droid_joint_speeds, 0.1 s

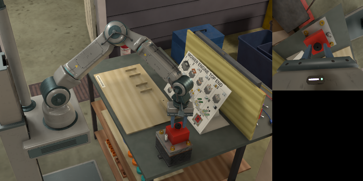R joints -4 48 -52 92 42 61 53, 542 -275 898, 0 0 -100, -92 39 0, 40. Torso joints 479. Base. Camera -26 -1170 1926, 29 73 -62, 93 -38 0

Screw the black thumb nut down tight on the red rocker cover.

[-0.01, -0.04, -0.03, -0.02, -0.04, 0.05, 0.03, 0.63, 0.000, 0.000, 0.000, 0.00]
